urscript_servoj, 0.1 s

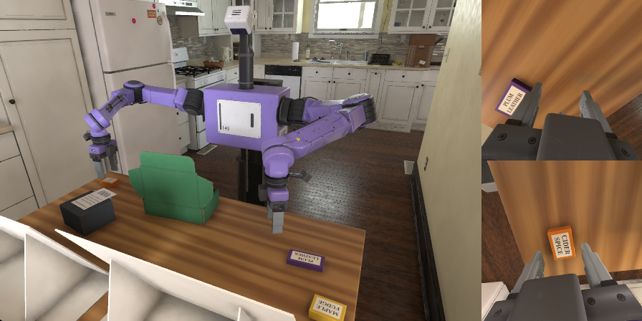R joints 132 76 44 104 -52 -99 -40, 468 -417 57, 1 0 -100, 100 7 1, 61. L joints 118 54 56 95 -47 -93 3, 532 301 69, 0 0 -100, -86 -51 0, 63. Torso joints 727. Base. Camera 1225 524 582, -83 -39 -41, -42 91 -1
servoj([2.2954, 1.3309, 0.7647, 1.8175, -0.9154, -1.7249, -0.7023]) # right
rq_move(89) # right
servoj([2.0607, 0.9435, 0.9762, 1.6631, -0.8126, -1.6289, 0.0563]) # left
rq_move(85) # left
set_torso([0.727])
set_base([0.000, 0.000, 0.0000])

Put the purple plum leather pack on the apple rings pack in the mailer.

servoj([1.9900, 0.9611, 1.0087, 1.4864, -0.8170, -1.6611, -0.3373]) # left
set_base([0.000, 0.000, -0.0002])
